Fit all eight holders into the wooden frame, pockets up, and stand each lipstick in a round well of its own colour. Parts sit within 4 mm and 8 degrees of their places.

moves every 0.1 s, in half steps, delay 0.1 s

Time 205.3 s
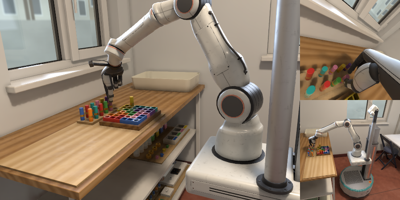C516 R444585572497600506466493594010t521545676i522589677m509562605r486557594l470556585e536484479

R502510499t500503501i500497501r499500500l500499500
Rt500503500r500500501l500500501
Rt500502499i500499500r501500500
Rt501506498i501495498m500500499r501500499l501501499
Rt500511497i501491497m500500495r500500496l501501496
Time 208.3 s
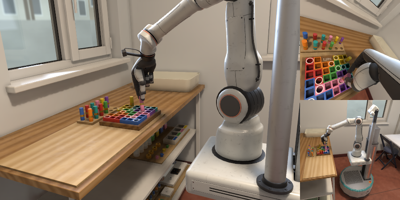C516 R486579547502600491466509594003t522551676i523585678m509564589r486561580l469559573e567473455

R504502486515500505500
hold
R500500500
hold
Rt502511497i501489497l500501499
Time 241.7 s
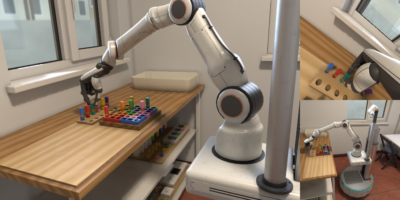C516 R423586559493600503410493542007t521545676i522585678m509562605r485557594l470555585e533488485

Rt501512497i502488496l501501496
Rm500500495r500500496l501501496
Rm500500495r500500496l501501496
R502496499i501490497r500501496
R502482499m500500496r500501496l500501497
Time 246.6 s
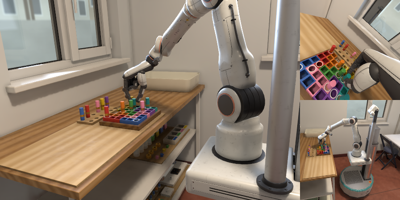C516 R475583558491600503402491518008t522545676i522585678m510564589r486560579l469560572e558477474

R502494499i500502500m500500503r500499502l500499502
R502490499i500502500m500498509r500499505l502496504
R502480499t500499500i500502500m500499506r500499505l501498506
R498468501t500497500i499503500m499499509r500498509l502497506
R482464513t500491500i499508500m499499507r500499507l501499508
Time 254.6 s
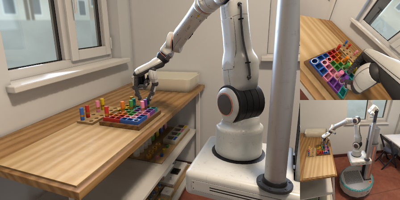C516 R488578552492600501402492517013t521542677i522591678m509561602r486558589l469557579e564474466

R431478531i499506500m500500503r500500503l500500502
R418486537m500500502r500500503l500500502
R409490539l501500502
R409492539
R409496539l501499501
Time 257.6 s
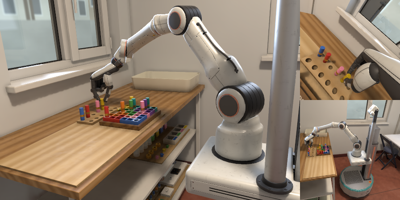C516 R432586577493600501402493517004t521548676i522584677m509562604r486557592l470556583e532497499

Rm500500495r500500496l501501496
R502496499i501490497m500500495r500500496l501501496
R502482499r500500496
R503466497t501510497m500500496r500501496l500501497
R519454486500500497500m500500496r499501496l500501497
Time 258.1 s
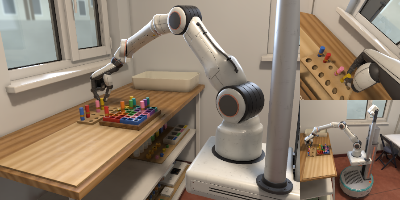C516 R432584577493600501402493517003t521549676i523584677m509561597r486557586l471557577e533496498

R537454470499500493500
R557458453498500489500m500500496r499501497l500501497
R569468442497502484500
R571478438495500483500m500501497r500502498l500501498
R566488442495500483500
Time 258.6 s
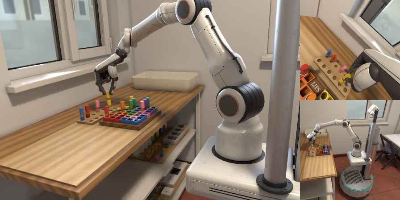C516 R446574566501600500402501518003t521549676i523584677m509562591r486558581l469559573e542485486

R551504458497500484500m500502498r500502499
R532516472
R517514486498498494500
R508504493
R503498497497500497500
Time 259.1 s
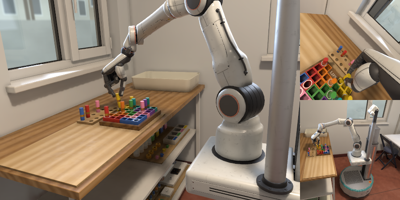C516 R456576558509600499402509517004t521549676i523584677m509564589r486560580l469559572e546482481

hold
hold
R500506500
R500510500
R497510500
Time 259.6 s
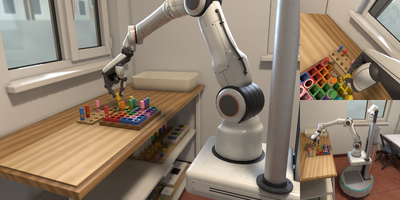C516 R456577558510599497402511517004t521549676i523584677m509564589r486560580l469559572e545482482

R496506498
R505506496502500509500
R514504495505500517500
R514500498502500514500
R507500499
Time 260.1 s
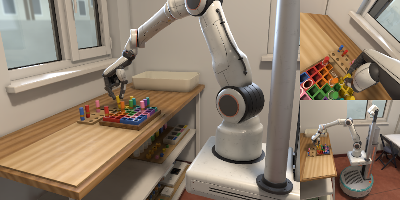C516 R457579558503600499402503517004t521549676i523584677m509564589r486560580l469559572e548481480

hold
hold
R513508497502500514500
R520518496504500526500t502508498i501492498r500501499
R519518497504500520500t500503499i500497499
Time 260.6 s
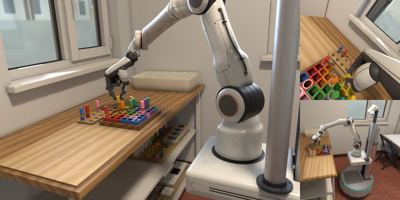C516 R458581558496600500402496517004t521549676i523584677m509564589r486560580l469559572e551480479

R507514499t500499500i500501500r500499500
R503510500t500498500r500499500
Rt500498500i500502500
Rt500498500i500502500
R500496497
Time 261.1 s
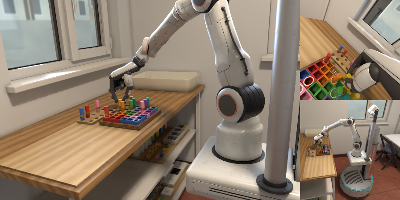C516 R459584558490599501402489517007t521546676i522586678m509564589r486560580l469559572e551480479

R500494497t500498500m500500503r500499502l500499502
R502488499i499501500m500495506l501497507
R500476500t500498500i499502500m500499508r500498508l500499506
R496464501t500497500i499504500m500497507l500499504
R477458507t500491500i499509500m500501510l500500502
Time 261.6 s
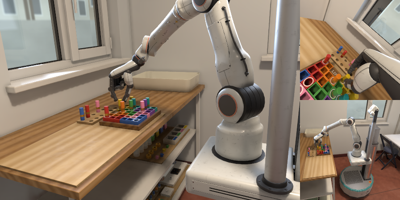C516 R459580558490599501402489517010t521544676i522589678m509561595r486558585l469557578e552479478

R452460515499500498500t500491500r500500503l501500502
R423474525i500506500m499502505r500500503l501500502
R404490530500500497500m499501502l501500502
R403502532r499500503l500500502
R412508529502500499500m500500501r499500503l500500502
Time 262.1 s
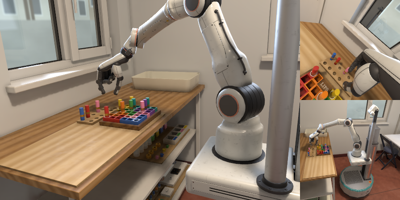C516 R440573564492600500402492517024t521535676i522598678m509562604r486558591l470557581e540486488

R436518521r500500503l500500502
R462524512
R484516503l501499501
Rl501499501
hold
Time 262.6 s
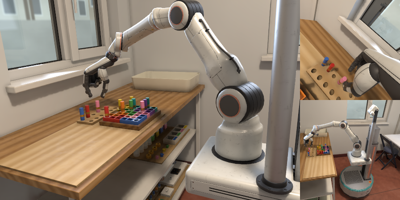C516 R428578568493600500402493517025t521534676i522599678m509562605r486557594l470556584e533492493

R503498500
hold
hold
hold
R503500500
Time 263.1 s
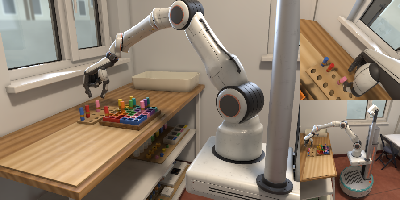C516 R428578568492600501402492517025t521534676i522599678m509562605r486557594l470556584e533492493

hold
hold
hold
R502508499t500501500i499498500
R502518499502500499500t500507500i499492500
R500524497t500511500i500489500
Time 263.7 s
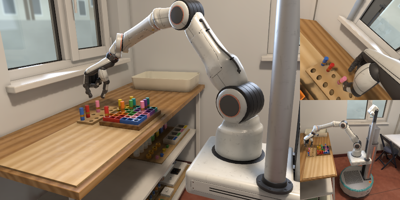C516 R428580568493600501402493517024t521535676i521598678m509562605r486557594l470556584e533492493

R500522497t500510500i501488500
R502520499t500508501i500494500
R503516500t500502500i500496500
R502512499t500503500i500498500
R502508499i501495499r500500499
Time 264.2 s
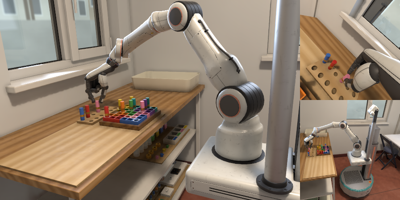C516 R428586568493600501402493517006t521547677i522586678m509562605r486557594l470556584e532493494

Rt501507498i502491497m500500496r500500496l500500497
Rt501511497i502488496l501500496
Rm500500495r500500496l501501496
Rt501511497m500500495r500500496l501501496
R502496499i501490497r500500496
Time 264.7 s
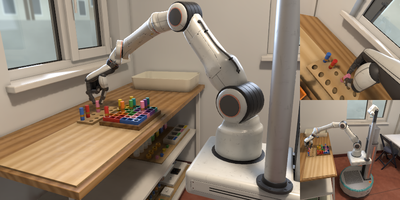C516 R428587568493600501402493517003t521548676i523582677m509562600r486557589l470556580e532494494

R502482499m500500496r500500496l500501497
R503466497m500500496r499501496l500501497
R515452487499500498500
R530448471m500500496r500501496l500501497
R547444454499500496500m500500496l500501497
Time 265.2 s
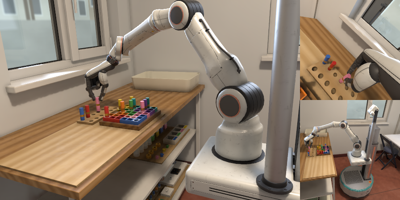C516 R430579566494600501402493517004t521548676i522583678m509563594r486558584l470558575e536489490

R561448442499500493500
R568456435498500491500t502512496m500501497r499502498l500501499
R570460434496500490500
R571464432496500490500
R573466431498500489500t502511497r500502499
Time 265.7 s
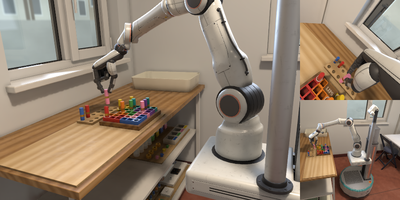C516 R447567550498600500402498518004t521548676i522583678m509564590r486560580l469559573e550478473

R574470430498500489500
R573476431495498488500
R574490430495498488500
R570508434496500490500
R555538447496500490500
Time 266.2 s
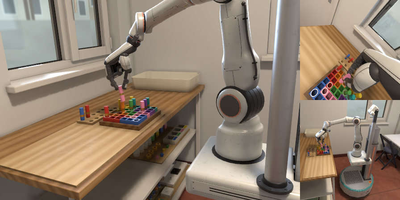C516 R467562532506600499402506518004t522548676i522583678m509564590r486561580l469559573e566473456

R538560464
R520564480
R509548492
R502526499
hold
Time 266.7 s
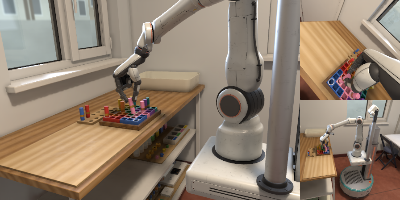C516 R474576525510600498402510518004t522548676i522583678m509564590r486561580l469559573e567473455

hold
hold
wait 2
R501506502
R501510502502500499500
R497510500
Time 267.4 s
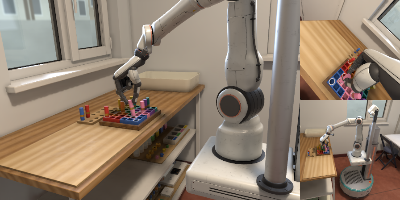C516 R474577525510599498402510518004t522548676i522583678m509564590r486561580l469559573e566473455

R496508498501500502500
R504506499502500511500
R514506498503500519500
R514502498502500514500
hold
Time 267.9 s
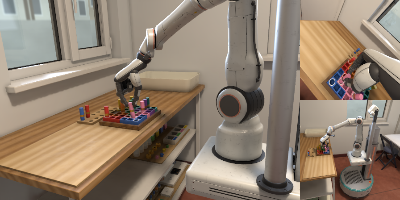C516 R475579525502600500402502518004t522548676i522583678m509564590r486561580l469559573e569473453

hold
hold
hold
R511510498502500511500
R520520496504500523500t501509498i501492498
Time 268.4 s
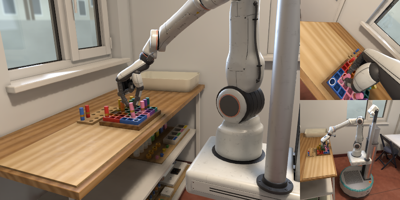C516 R475580525498600501402498517004t522548676i522583678m509564590r486561580l469559573e570473452

R517518498505500517500t500503499i500497499
R507514499t500499500i500501500
R500510500t500499500i500501500
Rt500498500i500502500
Rt500498500i499502500
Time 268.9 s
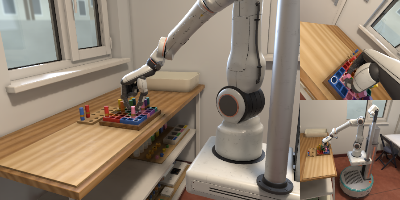C516 R477584525491600503402490517007t521546676i522585678m509564590r486561580l469559573e571473450

R502498499t500498500i499502500
R502494499i499503500m500499502r500499502l500499502
R502490499m500501505r500500505l500500504
R500478500i500502500m500500507r500497508l501497507
R497468503500502500500t500497500i499503500m500496508r500499504l501499504
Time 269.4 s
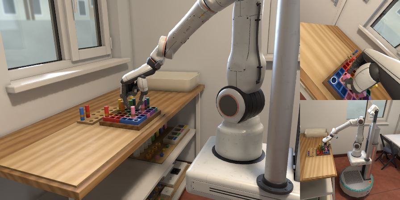C516 R477581524490600503402490517011t521544676i522589678m509564594r486560585l469558577e572473449

R478460511499510498500t500492500i500508500m500497507r500496506l501498506
R456458520497518500500t500491500i499509500m499498506r500497505l501498504
R434470528499524498500i500507500l501498504
R420484533499530498500m500500503r500500503l500500502
R416490534500532500500i500501500m500501503l500500502
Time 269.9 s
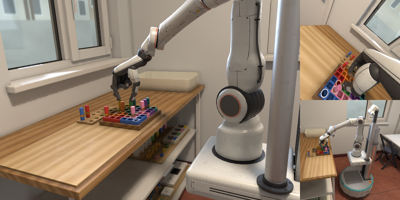C516 R464573530493600502407493535023t521535676i522598678m509560603r486556592l470555583e568473454

R424494532503530500500r500501502
R427496529503528503500
R427498529503528503500m500501501
R427500529503528500500
R426500530503528500500
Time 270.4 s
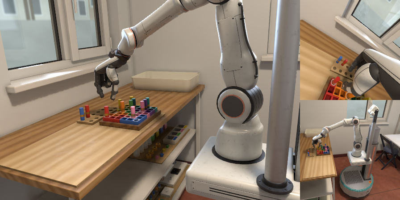C516 R443572539495600503420494559024t521535676i522599678m509561605r486557594l470555585e554475464

R424502532503530503500
R421508534503532503500
R421512534503530500500
R434518528503526500500
R455526521504518502500
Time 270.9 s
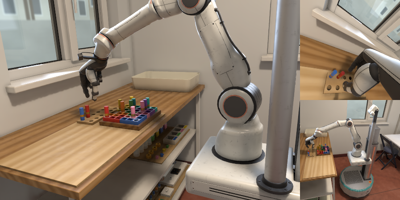C516 R423575548496600504439495579024t521535676i522599678m509562605r486557594l470555585e535483472

R478522511504510502500
R493510504
hold
hold
R503510500t501502500i500497500
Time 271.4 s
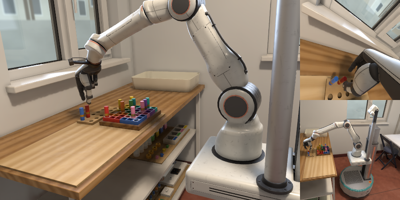C516 R419578549496600505442493581024t521535676i522599678m509562605r486557594l470555585e531485474

R503520500t500507500i500492500
R503526500t500511500i500488500
R503524500t500510500i501488500
R503520500t500508500i500494500
R502516499t500502500i500497500
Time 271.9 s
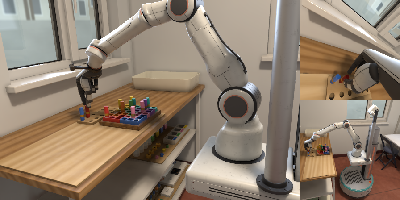C516 R419585550496600505442493581006t521546676i522586678m509562606r486557594l470555585e530486475

R502512499t500499500
R502510499t500501499i501494498m500500499r500500499l501500499
Rt501507498i502490497m500500496r500500496l501501497
Rt501511497i502488496m500499495l501501496
Rm500500495r500500496l501501496
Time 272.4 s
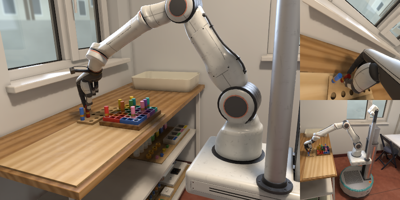C516 R419587549495600506442493581004t521546676i523582677m509562602r486557591l470556582e529486475

Rt501511497m500500495r500500496l501501496
R503496500m500500495r500500496
R503482500m500500496r500501496l500501497
R504464499m500500496r500501496l500501497
R514448495498506501500m500500496r499501496l500501497
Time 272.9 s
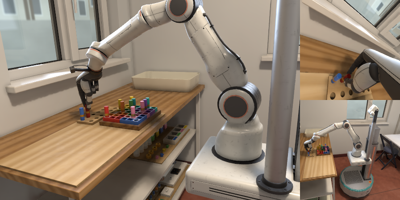C516 R420583549495600506442493581004t521547676i523582677m509562595r486558585l470558577e530486474

R530440489497514500500
R555438481494524500500m500500496r499501497l500501497
R573446474492532499500
R578454471490534498500m500501497r500502498l500501498
R580460470492534497500
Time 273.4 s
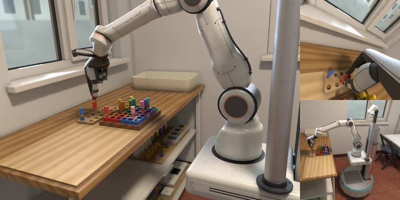C516 R434569544495600501463497593004t521547676i523582677m510562590r486559580l469559573e542479467

R578466471490534495500
R581470471490536495500m500501499r499502499
R581476471490536495500
R581482471489536494500
R581494471489534494500
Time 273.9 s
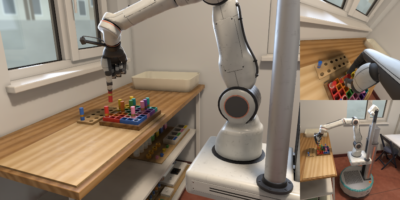C516 R456562535495600495495505600005t521547676i523582677m510564589r485561579l469560572e555475459

R577512473491532492500
R561540479493526492500
R545562485493520492500
R525564492495510494500
R510552496497504497500
